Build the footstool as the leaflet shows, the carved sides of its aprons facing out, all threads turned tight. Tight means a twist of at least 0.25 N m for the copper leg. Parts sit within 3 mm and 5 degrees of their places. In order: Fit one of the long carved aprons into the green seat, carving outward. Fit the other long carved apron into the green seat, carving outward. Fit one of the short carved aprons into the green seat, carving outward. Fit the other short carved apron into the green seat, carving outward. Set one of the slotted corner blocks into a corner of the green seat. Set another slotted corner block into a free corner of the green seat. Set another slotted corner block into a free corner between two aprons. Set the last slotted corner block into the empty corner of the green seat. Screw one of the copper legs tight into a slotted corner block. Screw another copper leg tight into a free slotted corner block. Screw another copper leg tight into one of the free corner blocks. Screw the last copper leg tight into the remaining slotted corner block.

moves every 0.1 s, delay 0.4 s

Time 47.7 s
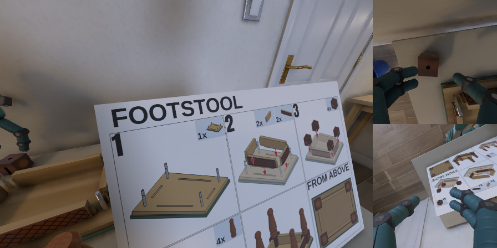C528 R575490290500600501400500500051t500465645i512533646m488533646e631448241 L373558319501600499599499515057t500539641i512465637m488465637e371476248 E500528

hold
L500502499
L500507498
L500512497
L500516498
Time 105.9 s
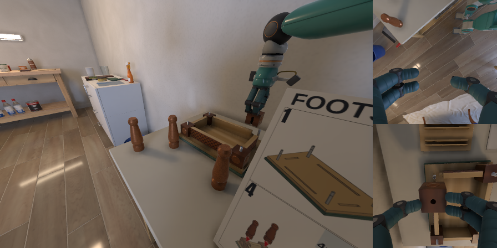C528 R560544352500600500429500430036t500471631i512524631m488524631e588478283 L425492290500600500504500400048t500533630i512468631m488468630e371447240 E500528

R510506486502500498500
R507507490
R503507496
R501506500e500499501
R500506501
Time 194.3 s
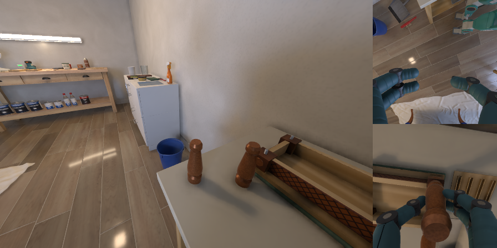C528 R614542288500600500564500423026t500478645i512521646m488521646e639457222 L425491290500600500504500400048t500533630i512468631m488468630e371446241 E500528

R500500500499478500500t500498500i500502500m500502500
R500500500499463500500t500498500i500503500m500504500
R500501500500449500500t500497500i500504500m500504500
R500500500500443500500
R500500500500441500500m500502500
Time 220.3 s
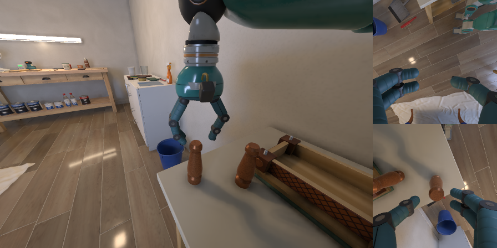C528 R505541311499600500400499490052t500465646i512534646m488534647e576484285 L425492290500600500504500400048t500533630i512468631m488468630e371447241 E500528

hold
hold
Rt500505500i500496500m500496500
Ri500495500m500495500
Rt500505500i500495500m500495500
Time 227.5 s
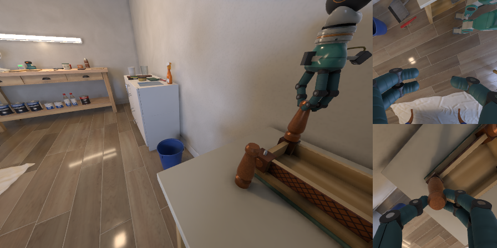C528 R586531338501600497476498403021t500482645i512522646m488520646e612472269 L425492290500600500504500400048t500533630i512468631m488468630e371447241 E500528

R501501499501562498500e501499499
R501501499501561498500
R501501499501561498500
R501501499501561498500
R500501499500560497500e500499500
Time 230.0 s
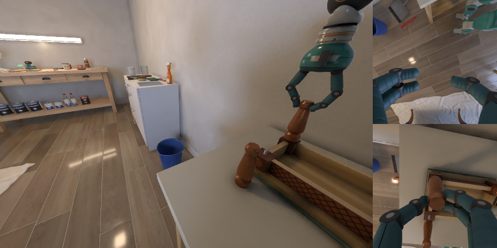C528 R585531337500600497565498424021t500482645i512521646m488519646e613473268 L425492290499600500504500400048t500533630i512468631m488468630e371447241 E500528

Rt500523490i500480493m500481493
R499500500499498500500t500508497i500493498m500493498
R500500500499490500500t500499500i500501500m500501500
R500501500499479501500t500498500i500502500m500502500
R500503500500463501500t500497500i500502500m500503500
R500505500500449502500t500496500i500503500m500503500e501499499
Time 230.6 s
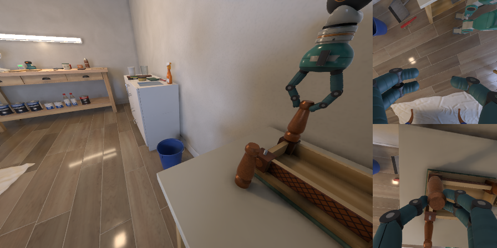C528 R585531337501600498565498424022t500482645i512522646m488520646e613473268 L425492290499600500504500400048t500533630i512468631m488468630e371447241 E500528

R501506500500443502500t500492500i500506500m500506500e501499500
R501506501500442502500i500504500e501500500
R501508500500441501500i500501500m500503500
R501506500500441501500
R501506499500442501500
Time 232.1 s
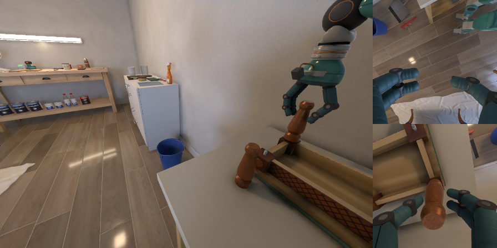C528 R586540337500600499465501594040t500471645i512528647m488528647e613475268 L425492290500600500504500400048t500533630i512468631m488468630e371447241 E500528

R501502500500442500500
R500500500500441500500e501497500
R500500500499442500500
R500500500499441500500
R499500500500441500500
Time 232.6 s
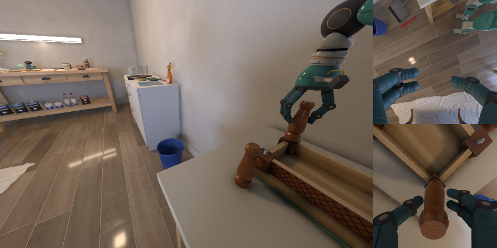C528 R586542337501600500401501513040t500471645i512528647m488528647e614477267 L425492290500600500504500400048t500533630i512468631m488468630e371447241 E500528

R500500500500442500500
R500500500500441500500e501497500
R500500499499442500500
R500499500499446500500
R500500500500465500500
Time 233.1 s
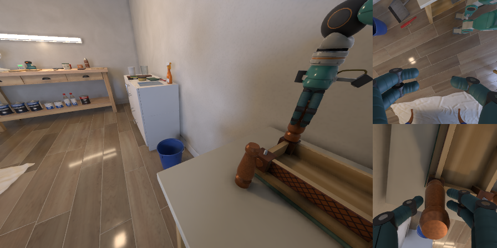C528 R586542337501600500442501418040t500471645i512528647m488528647e614476267 L425492290500600500504500400048t500533630i512468631m488468630e371447241 E500528

hold
R500500500500498500500
hold
hold
Rt500504500i500496500m500496500
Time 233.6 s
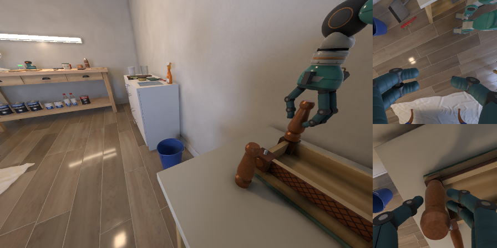C528 R586542337500600501523500403040t500471645i512528647m488528647e614476267 L425491290500600500504500400048t500533630i512468631m488468630e371447241 E500528

Rt500505500i500495500m500495500
Ri500495500m500495500
R500500500500501500500t500505500i500495500m500495500
Rt500499500i500495500m500495500
Ri500500499m500495500
Rt500512496i500492497m500492497
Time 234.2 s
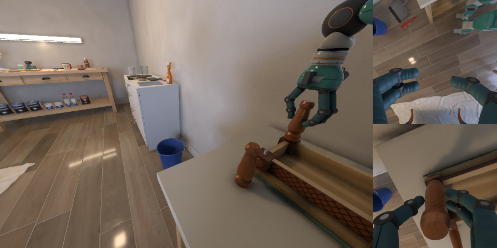C528 R586542337500600500523500403034t500474645i512525647m488525647e614476267 L425491290500600500504500400048t500533630i512468631m488468630e371447241 E500528

R500500501500503500500t500526490i500483494m500484494
R500500501500513500500t500527489i500481494m500482493
R500500500500524500500t500523491i500484495m500484494
R500500500501539500500i500483494m500483493e500498499
R500500500501551500500t500523490i500482494m500482493
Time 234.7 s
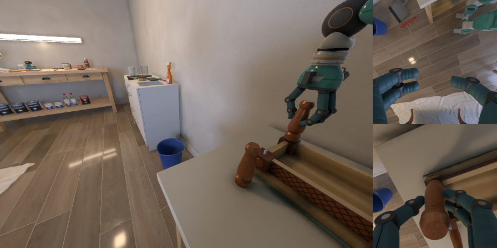C528 R586542337500600500522500402028t500476645i512521646m488521646e614476267 L425491290500600500504500400048t500533630i512468631m488468630e371447241 E500528

R500500500500557500500t500524490
R500500500500558500500t500525489
R499500500501558500500i500481494m500481493
R499500500501558500500t500526488i500480493e501498500
R499500500500558500500t500528487i500479492m500479491
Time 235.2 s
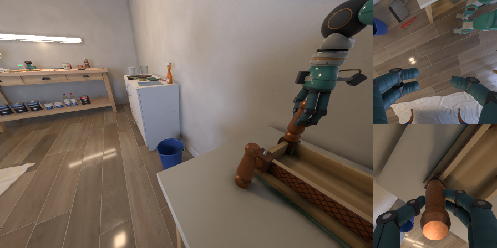C528 R586543337501600500458501409026t500478645i512521646m488521646e614476267 L425492290499600500504500400048t500533630i512468631m488468630e371447240 E500528

R499500500500558500500t500530485i500477491m500477490
R499500500501558500500t500531484m500476490
R499500500501558500500
R499500500500558500500i500477491e499499501
R499500501500558500500
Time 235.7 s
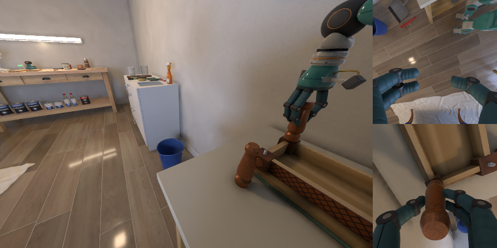C528 R586542337500600499400500494026t500478645i512521646m488520646e614476268 L425492290499600500504500400048t500533630i512468631m488468630e371447241 E500528

R499500501500558500500
R499500501501558500500
R499500501501557499500
R499500501500558499500e499499501
R499500501500558500500
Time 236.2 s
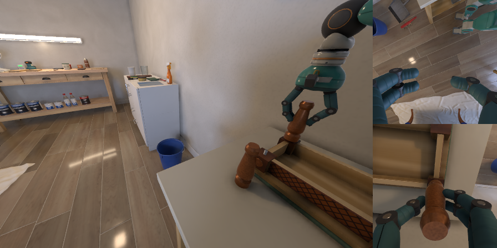C528 R586542337500600499447500585026t500478645i512521646m488520646e614477267 L425492290499600500504500400048t500533630i512468631m488468630e371447241 E500528

R500500501501558500500
R500500501501558500500
R500500501500558500500
R500500501500558500500e499499501
R500500501500558500500
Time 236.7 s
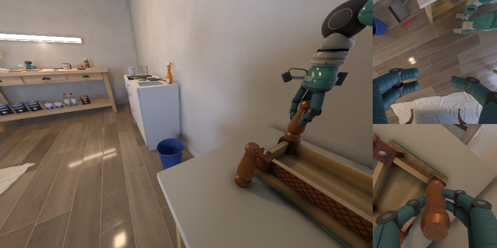C528 R586542337500600500548500588026t500478645i512521646m488520646e614477267 L425492290500600500504500400048t500533630i512468631m488468630e371447241 E500528

R500500501500558500500
R500500501500558500500
R500500501500558499500
R500500500500554499500e500499500
R500500500501534500500
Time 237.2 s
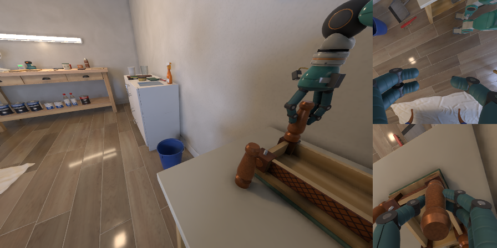C528 R586543337499600500600501500025t500478645i512521646m488520646e614478267 L425492290500600500504500400048t500533630i512468631m488468630e371447241 E500528

R500500500500513500500
hold
hold
Rt500524490i500482494m500481493
R500500500500498501500t500508497i500494498m500493498
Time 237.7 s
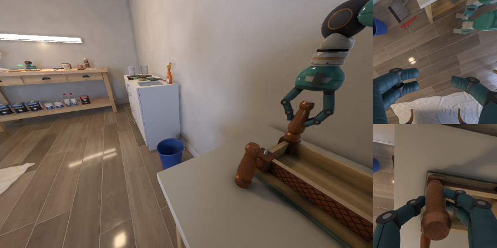C528 R586543337500600501567500426025t500478645i512521646m488521646e614479267 L425492290500600500504500400048t500533630i512468631m488468630e371447241 E500528

R500500500500489501500t500499500i500501500m500501500
R501500500500479500500t500498500i500502500m500502500
R500500500500463500500t500497500i500503500m500503500
R500500500500449500500t500497500i500503500m500503500
R500500500500443500500m500503500e501497500
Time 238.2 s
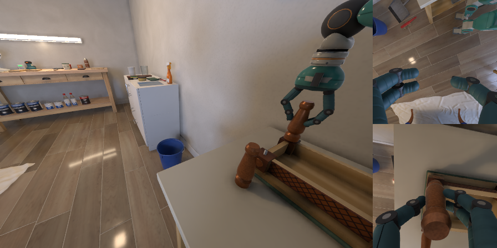C528 R586543337500600500568500427027t500477645i512522646m488521646e614479267 L425492290500600500504500400048t500533630i512468631m488468630e371447241 E500528

R500500500500442500500i500502500m500503500
R500500500500442500500t500499500i500502500
R500500500500441500500t500499500
R501500500499442500500t500499500m500501500e499497500
R500500500499442500500
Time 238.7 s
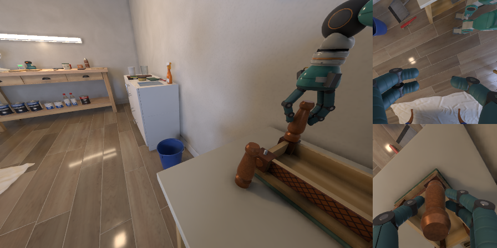C528 R586542337500600500600500500036t500473645i512526646m488526647e614478267 L425492290500600500504500400048t500533630i512468631m488468630e371447241 E500528

R500499500500442500500
R500501499499442500500t500499500
R500500500499441500500e500497501
R500500500500441501500
R500500500500442501500
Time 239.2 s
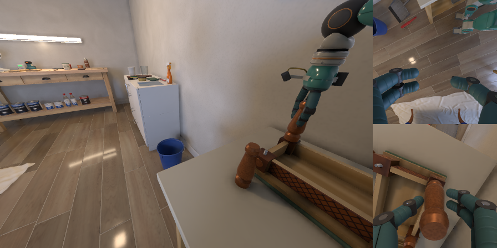C528 R586542337500600500547500588038t500472645i512527646m488528647e614477267 L425492290500600500504500400048t500533630i512468631m488468630e371447240 E500528

R500499500500442500500
R500500500500442500500
R500500499499441500500e499496500
R500500500499441500500
R500499501500442500500
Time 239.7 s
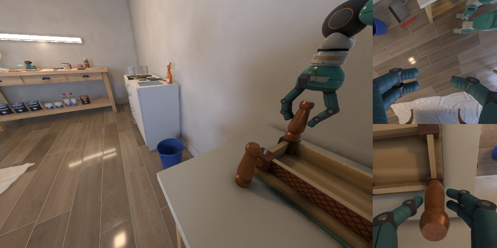C528 R586542337500600500445500583039t500471645i512527646m488528647e614477267 L425491290500600500504500400048t500533630i512468631m488468630e371447241 E500528

R500502499500442500500
R500500500500442500500
R500500500500442500500e500496500
R500500500500442500500
R500499500500442500500
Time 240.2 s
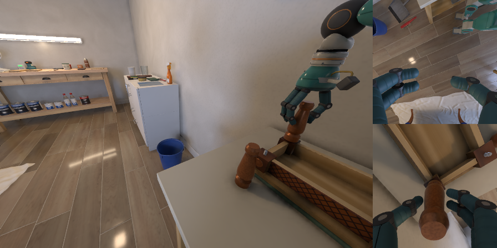C528 R586543337500600500400500490039t500471645i512527646m488528647e614477267 L425492290500600500504500400048t500533630i512468631m488468630e371447241 E500528

R500500500499441500500
R500500500500441500500
R500500500500445500500
R500500500500466500500
R500500500500487500500
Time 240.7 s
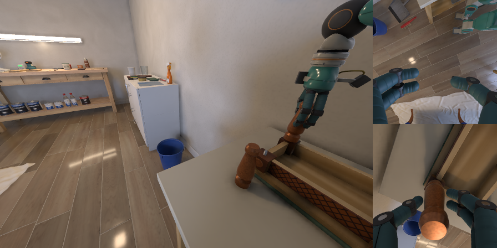C528 R586543337500600500461500408039t500471645i512527646m488528647e614476267 L425492290500600500504500400048t500533630i512468631m488468630e371447241 E500528

hold
hold
Rt500503500i500496500m500496500e500496501
Rt500504500m500495500
R500500500500501500500i500496500m500495500
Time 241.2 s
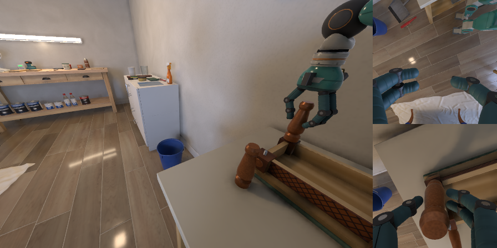C528 R586543337500600500524500403039t500471645i512527646m488528647e614477267 L425492290500600500504500400048t500533630i512468631m488468630e371447241 E500528

R500500500t500504500i500496500m500495500
Rt500499500i500496500m500495500
Ri500496500m500498500
R500500500500501500500t500501500i500501500
R500500500500503500500t500514496i500492497m500490496
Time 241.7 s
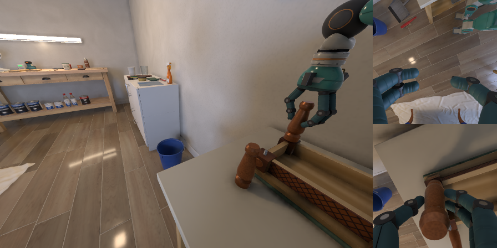C528 R586543337500600501523500403032t500474645i512523646m488523647e614475267 L425492290500600500504500400048t500533630i512468631m488468630e371447241 E500528

R500500501500512500500t500525491i500483494m500482493
R500500500500524500500t500528488i500479492m500478491
R500500500500540500500i500479492
R500500500500551500500t500528487i500478491m500477491
R500500500500557500500i500478491
R500500500501558500500e501498500
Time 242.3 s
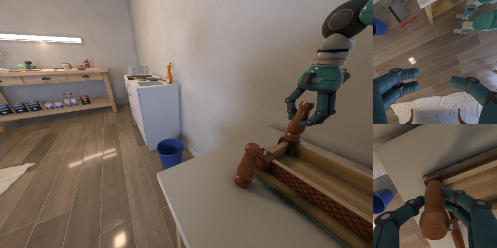C528 R586543337500600500515500401027t500476645i512520646m488520646e614476267 L425492290500600500504500400048t500533630i512468631m488468630e371447241 E500528

R500500499501558499500t500529487i500477491
R500500499500558500500t500529486m500477490
R500500500500558500500t500530485i500476490m500476490
R500500499500558500500
R500500499500558500500e500499500
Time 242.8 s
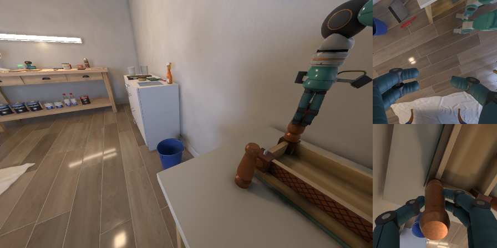C528 R586543337500600500431500427026t500477645i512520646m488519646e614476267 L425492290500600500504500400048t500533630i512468631m488468630e371447241 E500528

R500500499500558500500
R499500499500558500500
R499500499500558499500
R499500499500558500500
R499500500500559500500e500499500
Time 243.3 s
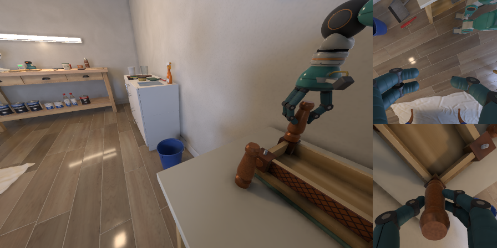C528 R586543337500600500403500525025t500477645i512520646m488519646e614477267 L425492290499600500504500400048t500533630i512468631m488468630e371447241 E500528

R499500500500558500500
R499500500500558500500
R499500500500558500500
R499500500500558500500
R499500500500558500500e500499500
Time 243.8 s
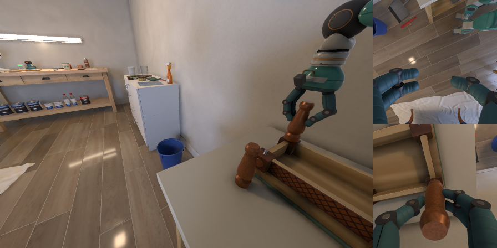C528 R586543337500600500476500597025t500477644i512520646m488519646e614477267 L425492290499600500504500400048t500533630i512468631m488468630e371447241 E500528

R499500500500558500500
R499500500500558500500
R499500500500558500500
R500500500500558500500
R500500500500558500500e500499500
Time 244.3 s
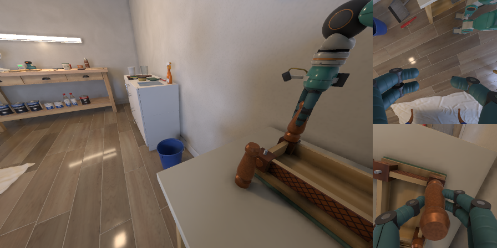C528 R586543337499600500573501568025t500477644i512520646m488519646e614478267 L425492290499600500504500400048t500533630i512468631m488468630e371447241 E500528

R500500500500558500500
R500500500501555500500
R500500500500535499500
R500500500500513500500
hold
